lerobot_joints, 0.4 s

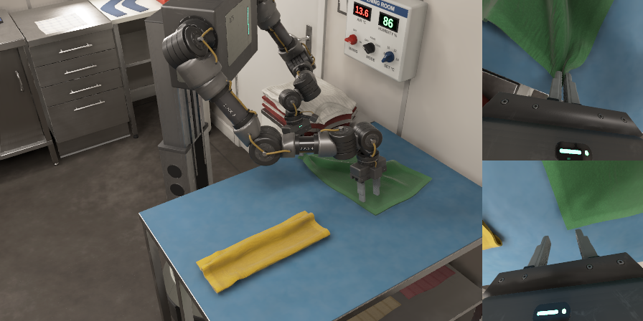R joints 32 -3 -18 69 -17 -94 -108, 614 -142 896, 15 -10 -98, 62 79 1, 49. L joints 26 24 -69 115 -75 -70 124, 329 93 849, 30 -17 -94, -42 -91 3, 6. Torso joints 899. Base. Camera 726 -1476 1959, -31 75 -58, 93 35 -4
{"right_j1.pos": 32.1, "right_j2.pos": -2.7, "right_j3.pos": -17.9, "right_j4.pos": 68.7, "right_j5.pos": -16.5, "right_j6.pos": -93.7, "right_j7.pos": -108.4, "right_grip.pos": 44, "left_j1.pos": 25.8, "left_j2.pos": 24.4, "left_j3.pos": -68.6, "left_j4.pos": 114.5, "left_j5.pos": -75.2, "left_j6.pos": -69.8, "left_j7.pos": 123.9, "left_grip.pos": 5, "t1.pos": 899.4, "forward.pos": 0.0, "left.pos": 0.0, "turn_left.pos": 0.0}

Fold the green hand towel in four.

{"right_j1.pos": 37.3, "right_j2.pos": -4.2, "right_j3.pos": -21.5, "right_j4.pos": 55.2, "right_j5.pos": -15.8, "right_j6.pos": -85.7, "right_j7.pos": -108.6, "right_grip.pos": 44, "left_j1.pos": 25.8, "left_j2.pos": 24.4, "left_j3.pos": -68.6, "left_j4.pos": 114.5, "left_j5.pos": -75.1, "left_j6.pos": -69.7, "left_j7.pos": 123.9, "left_grip.pos": 7, "t1.pos": 899.4, "forward.pos": 0.0, "left.pos": 0.0, "turn_left.pos": 0.0}
